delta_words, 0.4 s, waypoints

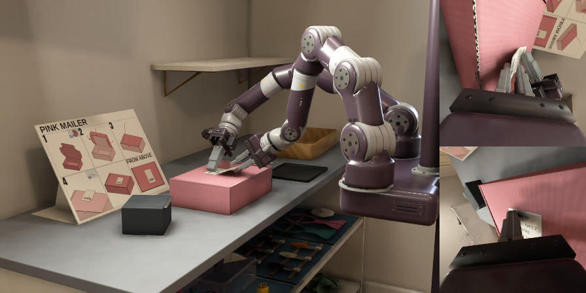R -26 403 1711, -36 71 -60, 36 70 62, 0. L 52 391 1680, -72 57 40, -50 -82 28, 14. Base. Camera 1303, 0 19 98, 100 0 0

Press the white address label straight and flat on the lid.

R down 1 L right 16 up 16 near 18 cw 1 open 1 B500500500
